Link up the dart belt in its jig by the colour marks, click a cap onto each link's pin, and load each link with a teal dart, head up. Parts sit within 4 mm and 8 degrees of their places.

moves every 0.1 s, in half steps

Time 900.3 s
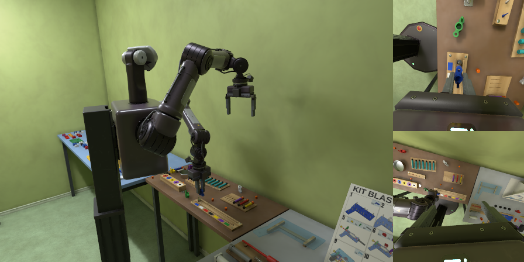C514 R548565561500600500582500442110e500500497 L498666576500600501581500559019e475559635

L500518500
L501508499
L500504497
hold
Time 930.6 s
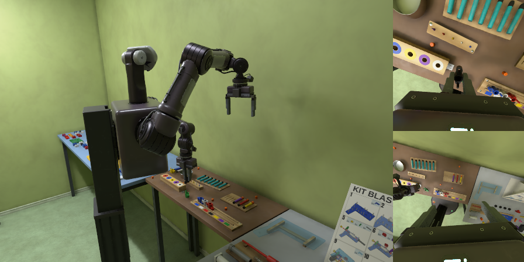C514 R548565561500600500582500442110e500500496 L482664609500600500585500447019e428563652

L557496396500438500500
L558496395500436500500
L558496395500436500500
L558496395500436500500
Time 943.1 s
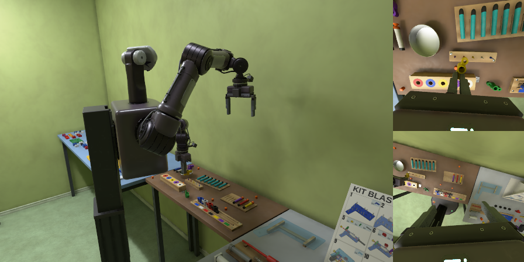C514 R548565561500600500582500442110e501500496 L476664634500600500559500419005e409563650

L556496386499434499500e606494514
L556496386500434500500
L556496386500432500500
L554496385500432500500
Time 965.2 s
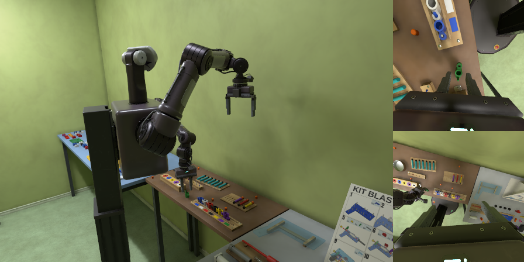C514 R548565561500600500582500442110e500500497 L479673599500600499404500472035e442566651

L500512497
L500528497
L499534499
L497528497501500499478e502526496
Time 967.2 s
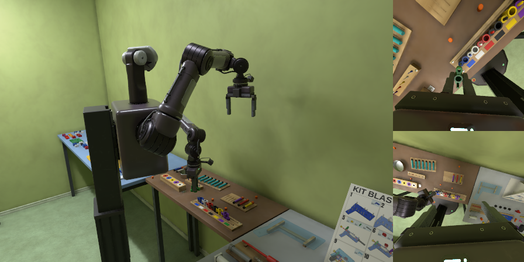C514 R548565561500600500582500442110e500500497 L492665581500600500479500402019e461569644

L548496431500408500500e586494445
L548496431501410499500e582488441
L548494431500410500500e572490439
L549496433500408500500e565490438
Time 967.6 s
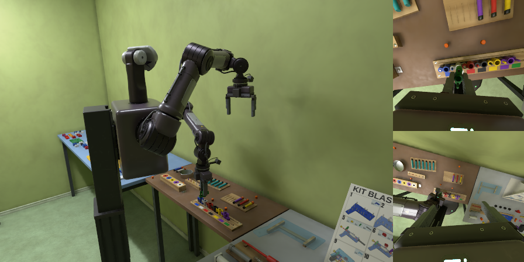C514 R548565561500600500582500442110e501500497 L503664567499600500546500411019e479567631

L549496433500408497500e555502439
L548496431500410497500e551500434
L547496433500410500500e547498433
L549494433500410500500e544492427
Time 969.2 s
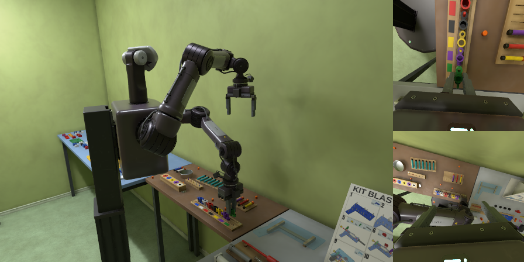C514 R548565561500600500582500442110e500500497 L531668530500600500581500559019e500570590

hold
hold
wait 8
L497500503
hold
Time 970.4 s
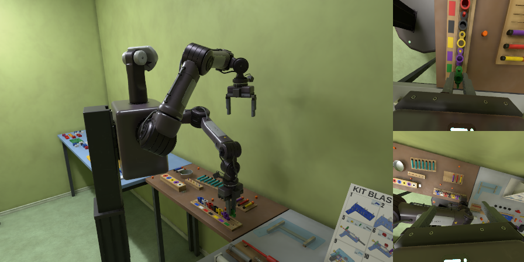C514 R548565561500600500582500442110e500500497 L531669531500600500581500559019e500570590

hold
L499498499
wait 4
L496506501501500501500
L496514501501502501500
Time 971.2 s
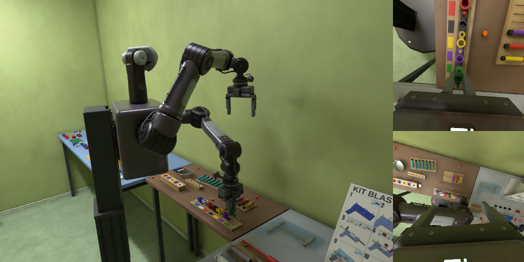C514 R548565561500600500582500442110e500500497 L531669531500600500581500559019e500570590

L497514500
L499508499
L499504499
L499502499
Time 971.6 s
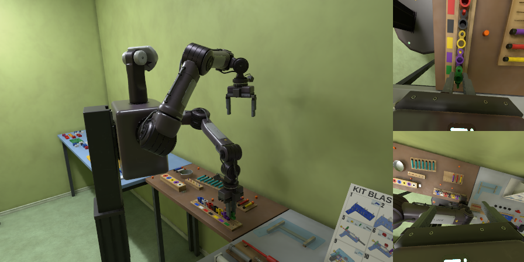C514 R548565561500600500582500442110e500500497 L531672531499600500581500558019e500572589

L499502499
L497504500
L497512500
L499518501
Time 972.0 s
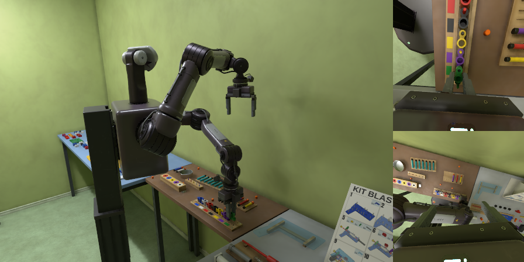C514 R548565561500600500582500442110e500500497 L531674531499600500582500558019e500573589

L499522501
L497520500
L497512500
hold
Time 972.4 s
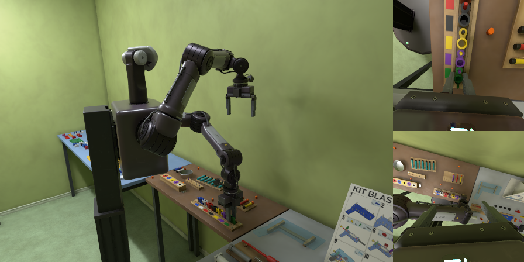C514 R548565561500600500582500442110e500500497 L531678531499600500581500558019e500575588

hold
L499500501500500500513
hold
hold
hold
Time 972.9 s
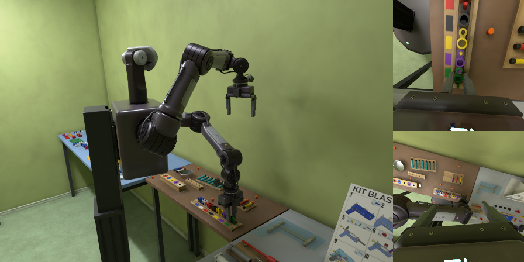C514 R548565561500600500582500442110e500500497 L531678531499600500582500558021e500575588

hold
hold
L499492499500500500493
L499480499500502500500
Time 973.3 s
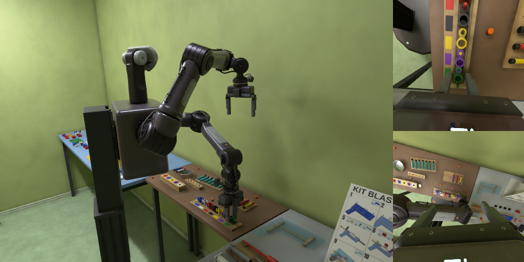C514 R548565561500600500582500442110e500500497 L531677531499600500582501558032e500575588

L497466508500514500500
L496456522500536500500
L494460546499554499500
L491478579500564500500e487456566
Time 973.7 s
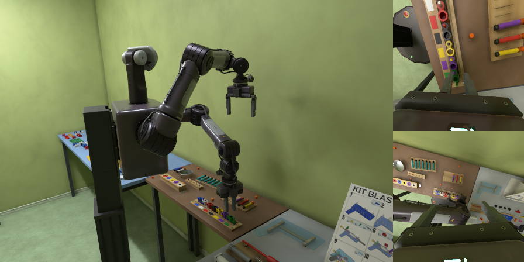C514 R548565561500600500582500442110e500500497 L530669538500600500595500530025e500568594

L488492599500566500500e483454570
L489498600500564500500
L491504585500558500500
L492512559500548500500
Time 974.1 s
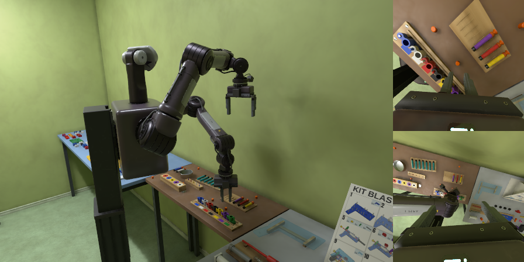C514 R548565561500600500582500442110e501500497 L528669558500600500599500484025e495560609

L494518532500532500500
L498524513
L499524501
L499518499500500500500
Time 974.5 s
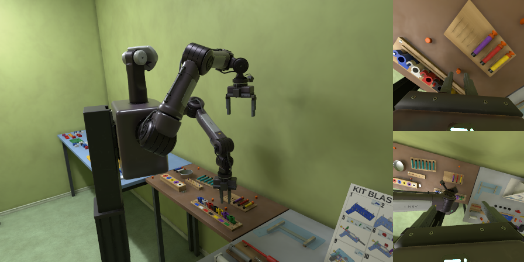C514 R548565561500600500582500442110e501500497 L528674561500600500597500475025e494561611

L499510499
L499504499
hold
hold
hold
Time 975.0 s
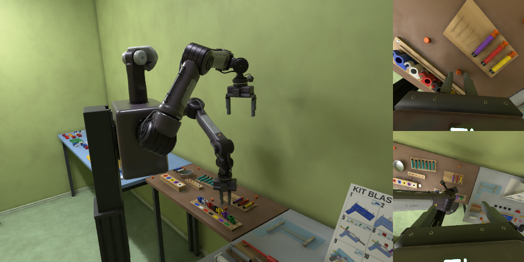C514 R548565561500600500582500442110e501500497 L528676561500600500597500475025e494562611

L499512499
L499526499
L497530500
L497528500500500500475
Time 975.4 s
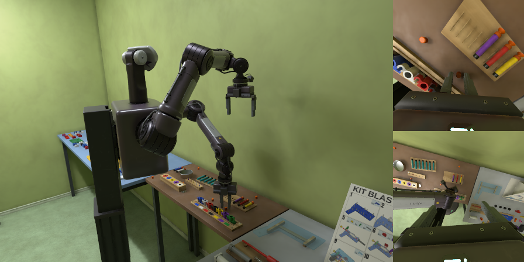C514 R548565561500600500582500442110e500500497 L528680561500600500597500475025e494565610

L499516499
hold
hold
hold
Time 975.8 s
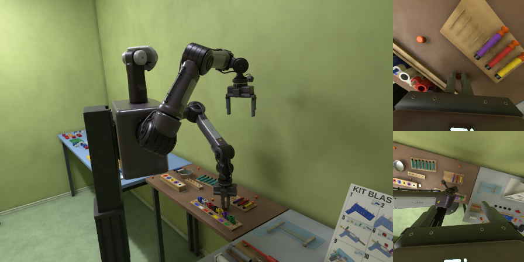C514 R548565561500600500582500442110e501500497 L528682561500600500597500475012e495567609

hold
hold
L499484499
L499464499
L499440490e501458501
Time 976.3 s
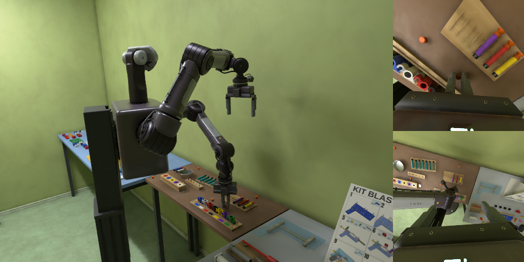C514 R548565561500600500582500442110e501500497 L528679561500600500597500475012e494565610

L501426475
L508436438
L514460403
L516476387
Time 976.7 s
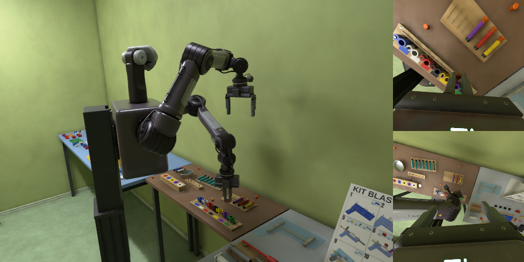C514 R548565561500600500582500442110e501499496 L530666549500600500597500475012e497558603

L516482387
L514486406
L508492430e510500434
L503508465e506506462
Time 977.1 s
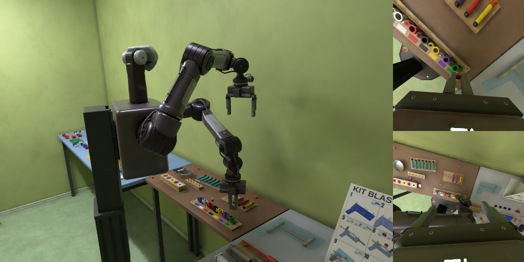C514 R548565561500600500582500442110e501500497 L534663528499600500597501475012e501559585

L500522492
L499524501
L497518500
L499510501
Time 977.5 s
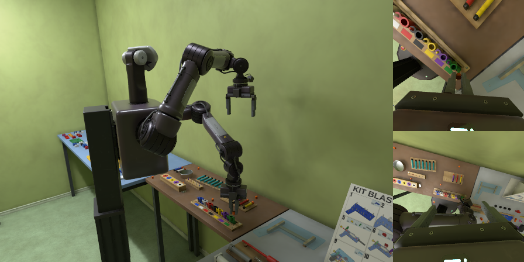C514 R548565561500600500582500442110e500500497 L534668527500600500597500475012e502563583

L497504500
L497502500
hold
hold
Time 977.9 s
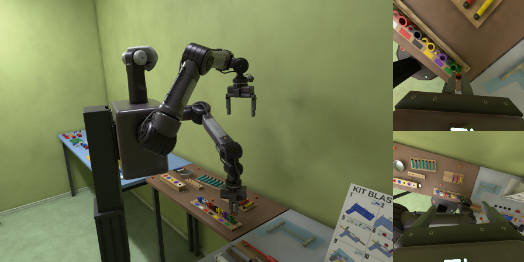C514 R548565561500600500582500442110e500500497 L534669527500600500597500475012e502563583

hold
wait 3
L499504501
L499510501
L497508500
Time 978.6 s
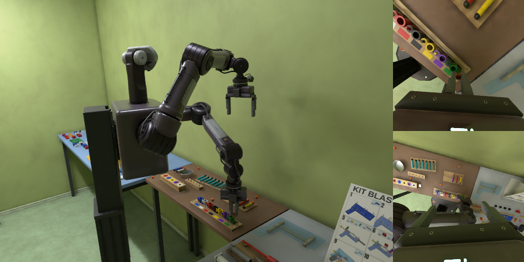C514 R548565561500600500582500442110e500500497 L534670527500600500597500475012e502564583

L496504498
L497504497
L499504499
L497504500
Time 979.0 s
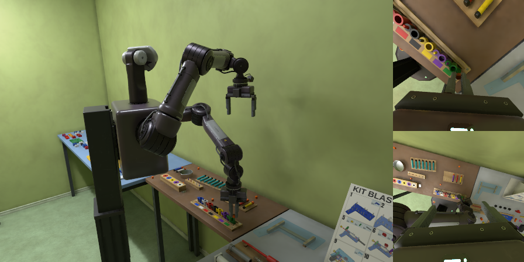C514 R548565561500600500582500442110e500500497 L534671526500600500597500475012e502565582

L497504500
L499504501
L499504501
L497506500
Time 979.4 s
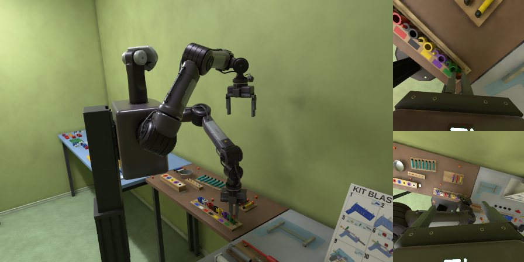C514 R548565561500600500582500442110e500500497 L534673527500600500597500475012e502566582

L497506500
hold
hold
L499508501
L499516501
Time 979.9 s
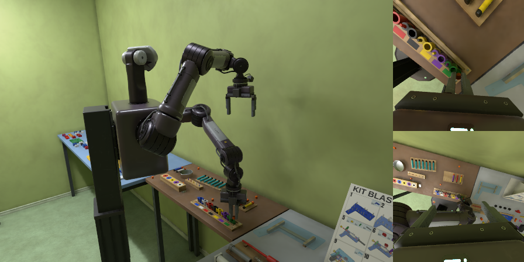C514 R548565561500600500582500442110e501500497 L534673526500600500597500475012e502566581

L499522501
L499528501
L499530501500500500500
L497526503
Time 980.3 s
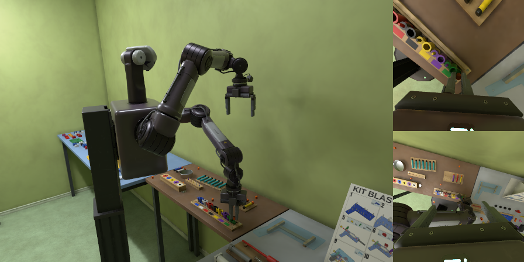C514 R547565561500600500582500442110e501500497 L534674526500600500597500475012e502567581

L497514503
L497502503
L497498503
hold
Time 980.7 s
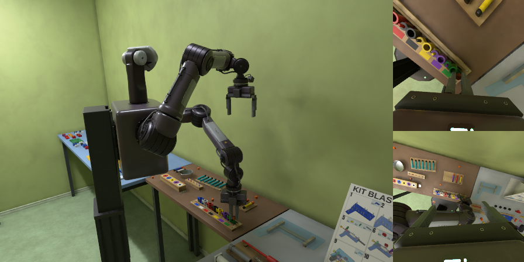C514 R548565561500600500582500442110e501500497 L534674527500600500597500475012e502567582

hold
hold
hold
hold
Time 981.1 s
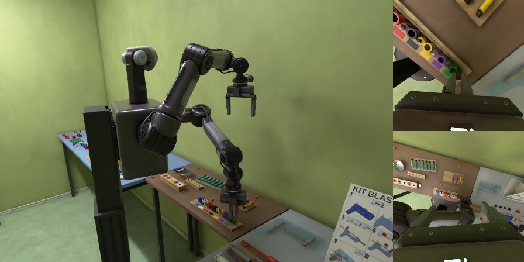C514 R548565561500600500582500442110e500500497 L534674527500600500597500475012e502567582

hold
L499496499
L499492499
hold
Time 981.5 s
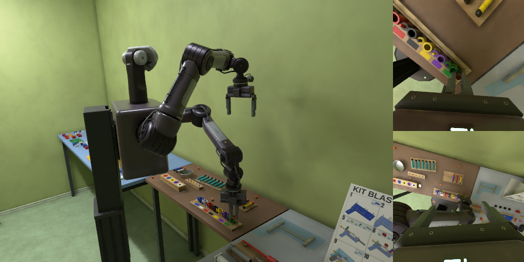C514 R548565561500600500582500442110e500500497 L534673526500600500597500475012e502566582

hold
hold
L499502501
L499506501500498500511
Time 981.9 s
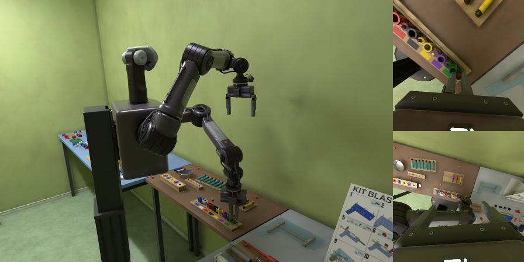C514 R548565561500600500582500442110e500500497 L534673527500600500597500475012e502566582

L499504501
hold
hold
hold
